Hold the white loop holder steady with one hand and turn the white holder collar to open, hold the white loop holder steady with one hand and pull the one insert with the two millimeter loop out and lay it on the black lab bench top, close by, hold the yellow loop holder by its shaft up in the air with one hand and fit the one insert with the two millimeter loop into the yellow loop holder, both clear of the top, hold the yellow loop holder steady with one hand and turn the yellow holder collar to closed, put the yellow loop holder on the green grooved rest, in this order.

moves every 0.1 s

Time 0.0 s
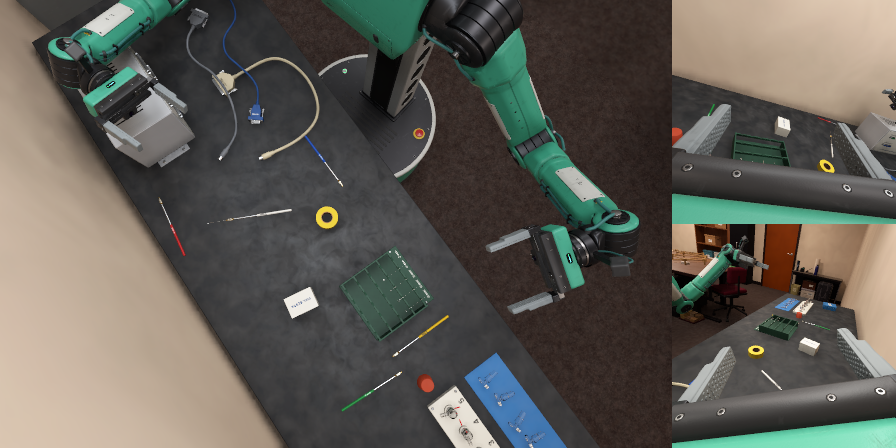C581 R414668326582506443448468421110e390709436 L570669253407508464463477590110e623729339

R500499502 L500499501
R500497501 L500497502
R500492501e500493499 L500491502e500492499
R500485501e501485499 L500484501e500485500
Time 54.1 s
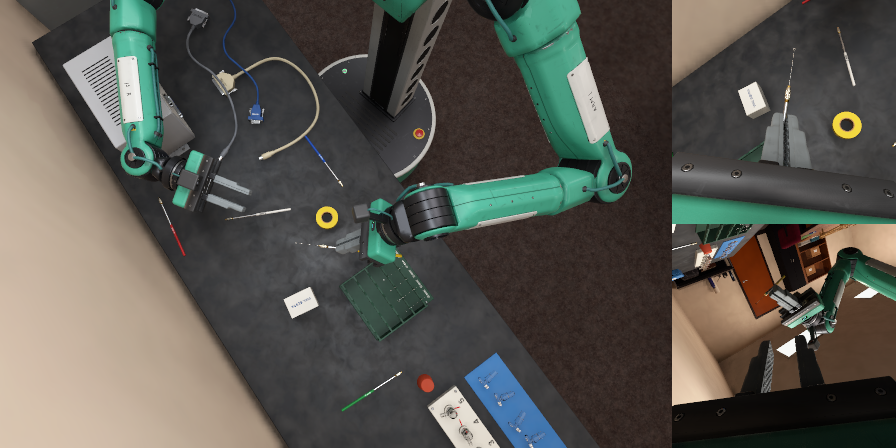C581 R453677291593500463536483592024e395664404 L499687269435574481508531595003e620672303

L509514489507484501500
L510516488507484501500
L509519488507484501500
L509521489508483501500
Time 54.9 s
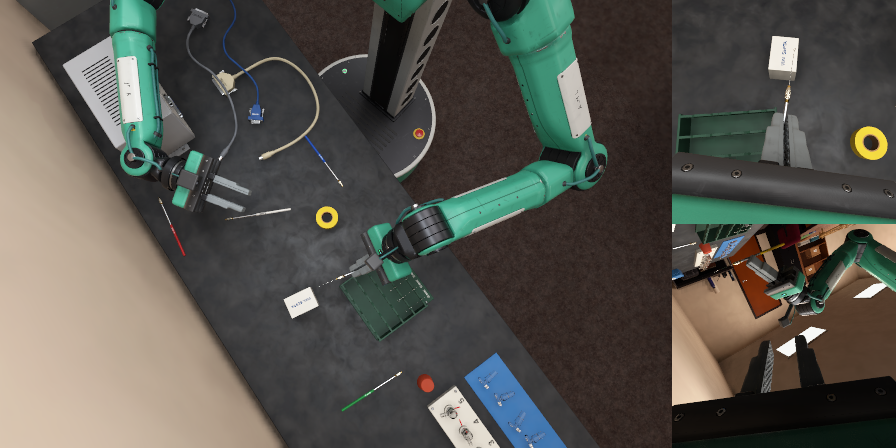C581 R454677291593499464536482592024e396664404 L507707257446578469459508591003e618685314

L508528490506486501500
L506527492505488501500
L504520496503492500500
L502512499501496500500
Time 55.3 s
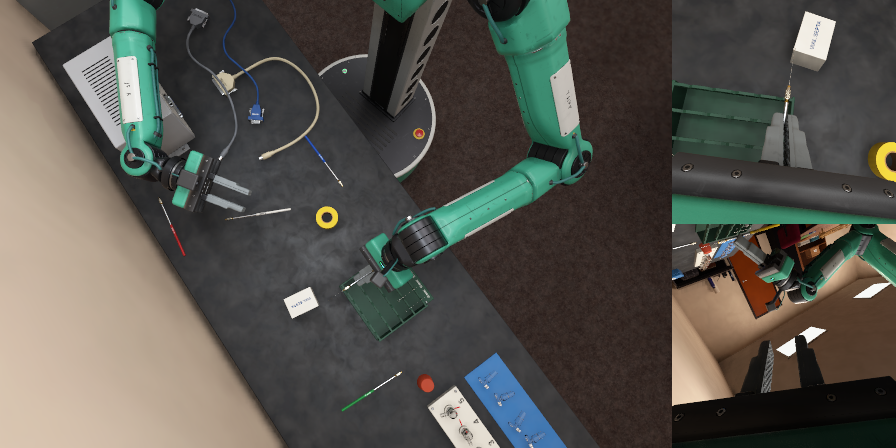C581 R454677291593499464536482592024e396664404 L509718253450580466444500583003e615691318

L501505500
hold
L500499501500500500500
hold
hold
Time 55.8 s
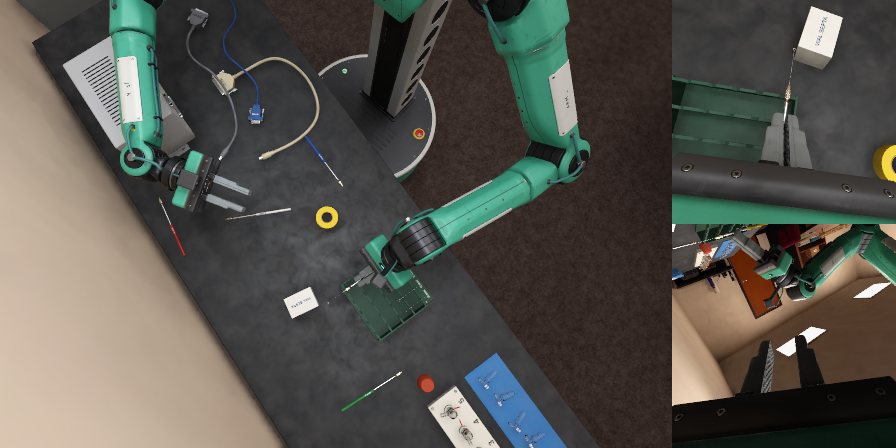C581 R453677291593499464536483592024e396664404 L510720253451580466443500582003e615691319

L501501501
L501504501
L501508500500499500500
L501511499
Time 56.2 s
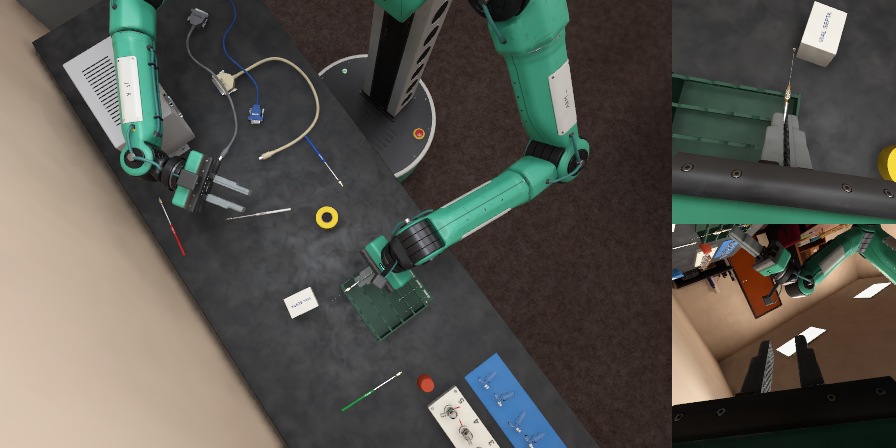C581 R454677291593499464536483592024e396664404 L510723253451580466442500582003e615692320

L501511500
L501509501
L500505501
hold
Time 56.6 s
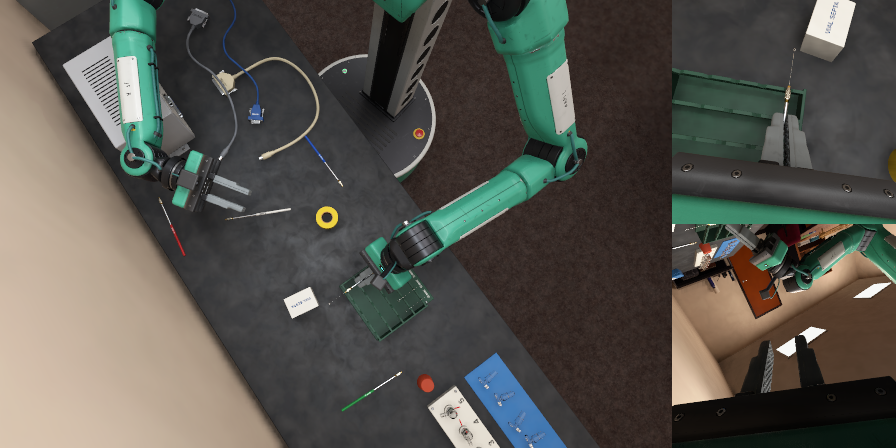C581 R454677291593499464536483592024e396664404 L510727252451580466442500582003e615693321

L500500501
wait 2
L500500501500500500510
L500500501500500500509
hold
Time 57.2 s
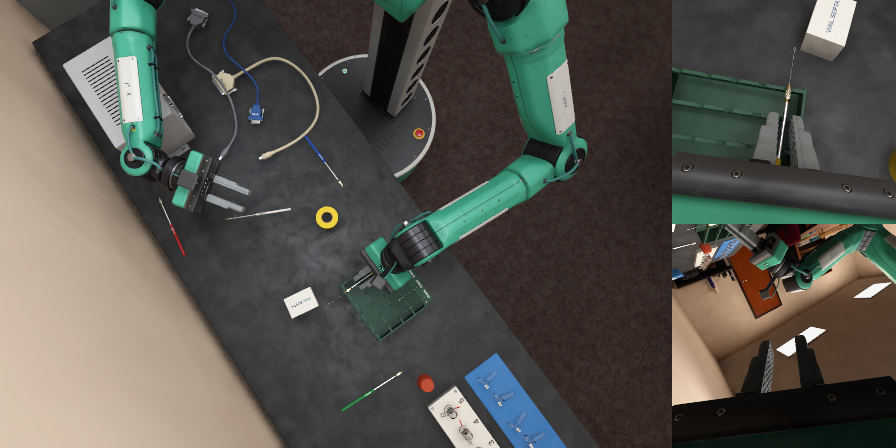C581 R454677291593499464536482592024e396664404 L510727252451580466442500582012e615693321

hold
L500497501
L500494501
L501487502
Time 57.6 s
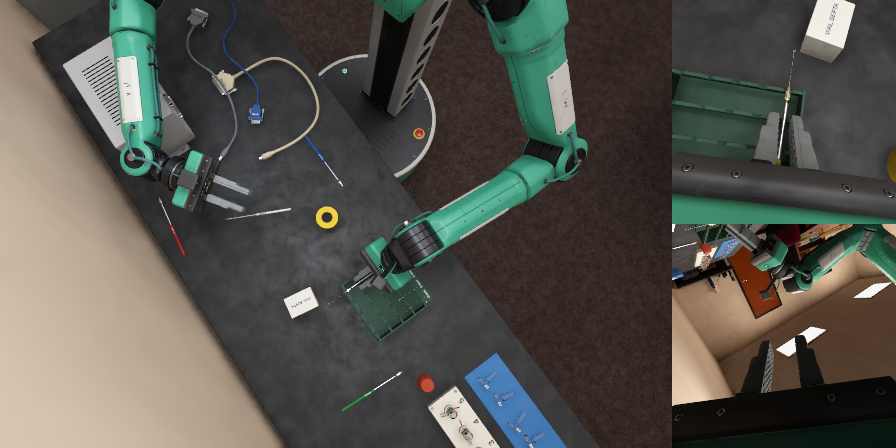C581 R454677291593499464536483592024e396664404 L510726252451580466442500582012e615693321

L502479503
L506471506500500500528
L512463510
L516459513e515485497
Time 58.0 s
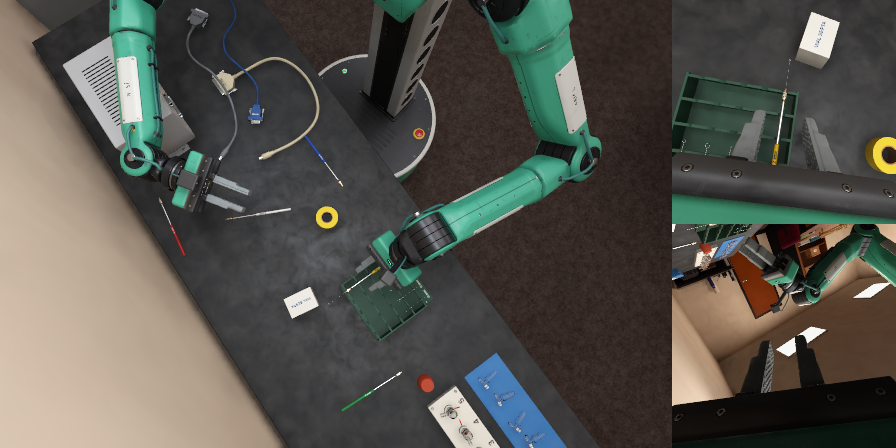C581 R453677291593499464536482592024e396664404 L513714254451580466442500582040e619688319

L517458514e515485497
L514464512e512486497
L510475508
L506486505
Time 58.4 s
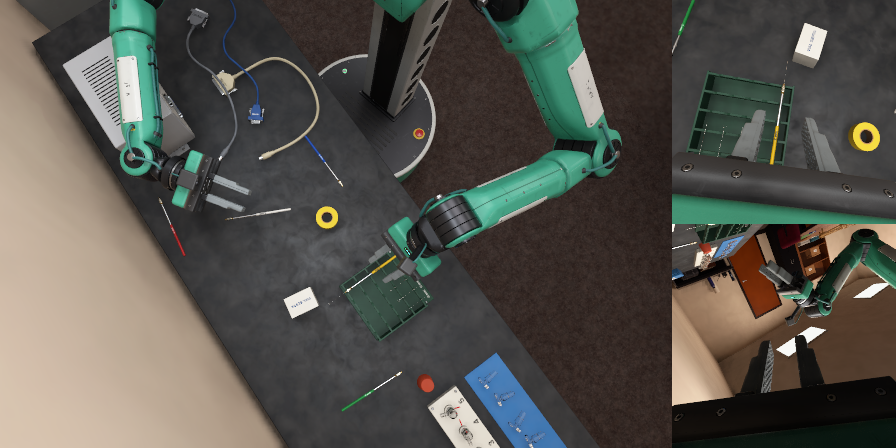C581 R453677291593499464536483592024e396664404 L520699259451580466442500582040e625682318

L502494503
hold
hold
hold
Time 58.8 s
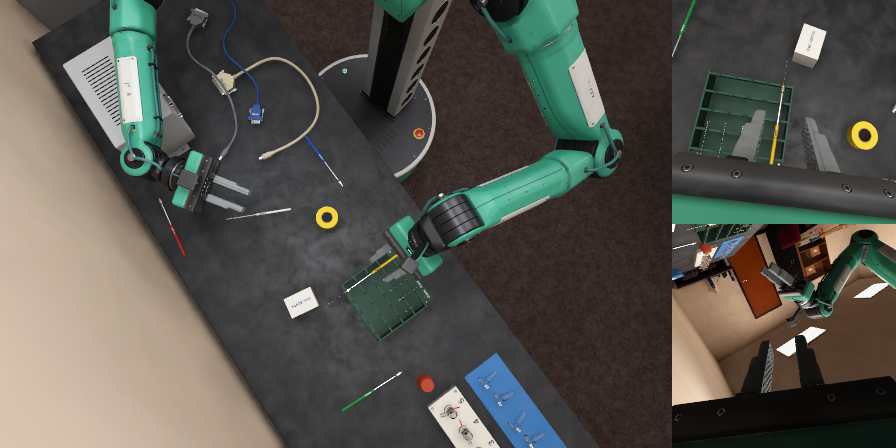C581 R454677291593499464536482592024e396664404 L520698259451580466442500582040e625682318

hold
hold
hold
hold
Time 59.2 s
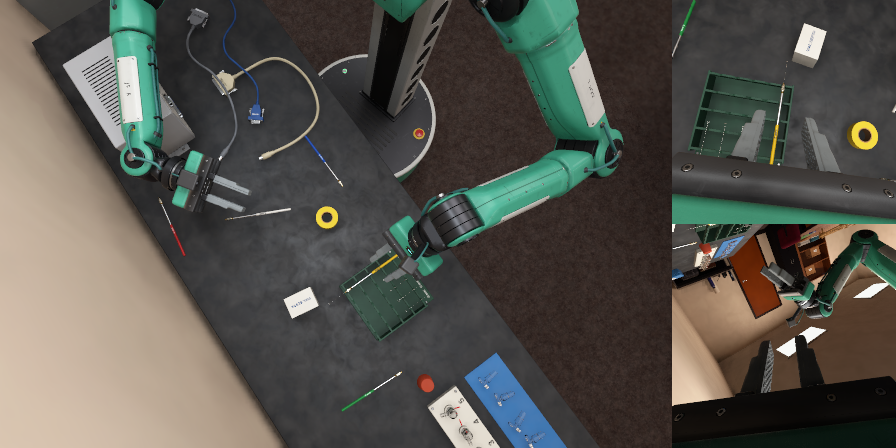C581 R454677291593499464536483592024e396664404 L520698259451580466442500582040e625682318

done
